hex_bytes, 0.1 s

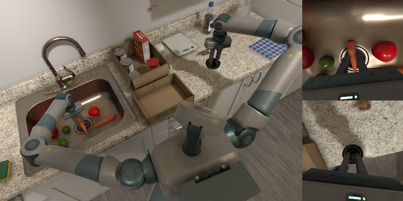R 299 836 866, 0 100 0, 100 0 9, 22. L -557 1098 650, 0 100 -1, 82 1 57, 27. Base. Camera 1113, -7 81 59, 100 8 0

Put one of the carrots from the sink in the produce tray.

800800800800800800FEF7FF7FF7BA800800800CF4800800800
